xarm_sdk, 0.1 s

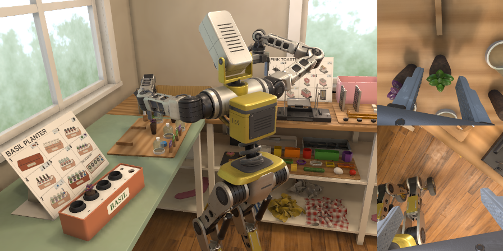R 281 -350 1117, 0 0 -100, 0 -100 0, 110. L 597 138 915, 0 0 -100, 51 -86 0, 47. Base. Camera -1014 868 1583, 79 -47 -39, -53 -85 -6
right.set_servo_cartesian([281.0, -349.7, 1116.5, -179.9, 0.0, 0.0])
right.set_gripper_position(850)
left.set_servo_cartesian([597.4, 138.0, 914.7, -179.9, 0.0, 30.6])
left.set_gripper_position(362)
base.move(0.0, 0.0, 0.0)

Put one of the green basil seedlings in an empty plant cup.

left.set_servo_cartesian([597.4, 138.0, 897.7, -180.0, 0.0, 30.6])
